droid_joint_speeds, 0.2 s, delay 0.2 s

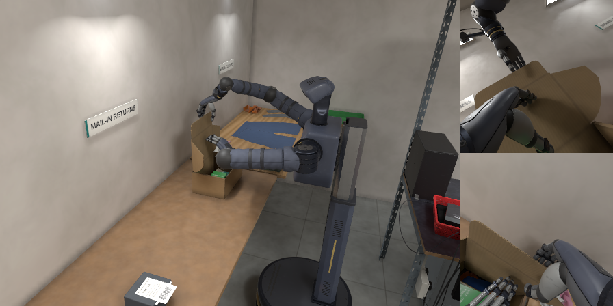R joints 111 22 -86 76 76 -85 54, 647 -83 1171, 0 -1 -100, 100 -2 0, 50, tips 15 14 124, 21 79 125, 4 79 125, -13 80 121, -27 82 110. L joints 85 13 -115 103 -26 -82 116, 603 -82 1006, 85 -27 -45, -43 13 -89, 95, tips 15 8 124, 21 -102 125, 4 -102 125, -12 -102 122, -28 -101 104. Torso joints 664. Base. Camera -47 1505 1742, 30 -86 -41, -94 -34 3

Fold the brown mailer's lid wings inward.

[0.01, 0.07, 0.03, 0.14, 0.02, -0.03, 0.05, 0.48, 0.000, 0.000, 0.000, 0.000, 0.000, 0.000, 0.000, 0.000, 0.000, 0.000, 0.000, 0.000, 0.000, 0.000, 0.000, 0.00, -0.02, 0.01, -0.04, 0.01, 0.03, 0.00, 0.01, 0.000, 0.000, 0.000, 0.000, 0.000, 0.000, 0.000, 0.000, 0.000, 0.000, 0.000, 0.000, 0.000, 0.000, 0.000, 0.000, 0.000, 0.000, 0.00]
